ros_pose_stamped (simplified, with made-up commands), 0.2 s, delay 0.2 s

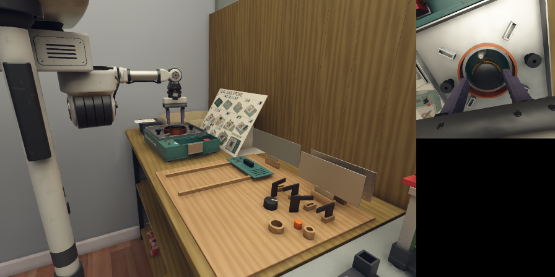R 650 304 971, 0 -2 -100, -98 20 0, 59. Base. Camera 139 -685 1217, 56 78 -29, 81 -58 1
pose: {position: {x: 0.6502, y: 0.3035, z: 0.9706}, orientation: {x: 0.632, y: -0.775, z: 0.005, w: 0.007}}
gripper: {position: 0.0592}
base: {forward: 0.0000, left: 0.0000, turn_left: 0.000}

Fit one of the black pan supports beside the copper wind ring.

pose: {position: {x: 0.6472, y: 0.2055, z: 0.9850}, orientation: {x: 0.690, y: -0.724, z: 0.006, w: 0.008}}
gripper: {position: 0.0189}
base: {forward: -0.0002, left: 0.0002, turn_left: 0.000}
